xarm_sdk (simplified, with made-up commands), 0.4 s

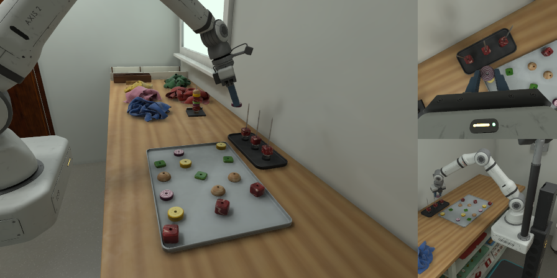R 695 158 183, 34 -15 -93, -38 -92 1, 32. Base. Camera 334 -575 412, 31 85 -42, 94 -33 4
arm.set_servo_cartesian([695.1, 158.4, 183.3, 179.3, -22.1, -22.1])
arm.set_gripper_position(249)
base.move(0.0, 0.0, 0.0)

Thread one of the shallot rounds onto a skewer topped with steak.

arm.set_servo_cartesian([765.1, 203.3, 185.8, 179.5, -22.2, -0.6])
arm.set_gripper_position(240)
